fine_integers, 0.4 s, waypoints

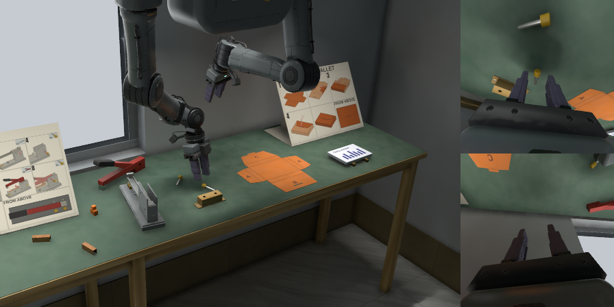R 337 -221 268, 37 -3 -93, -16 98 -9, 42. L 195 -68 52, -22 -7 -97, 29 -96 0, 38. Base. Camera -1145 941 970, 68 -58 -45, -63 -77 4
33662,-22108,26760,-2442,27587,-838,4246,19504,-6805,5218,30539,4538,-3483,3754,0,0,0

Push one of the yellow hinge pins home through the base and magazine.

33594,-22153,26684,-2485,27577,-835,4286,19504,-6805,1618,30387,5195,-3465,3754,0,12,0
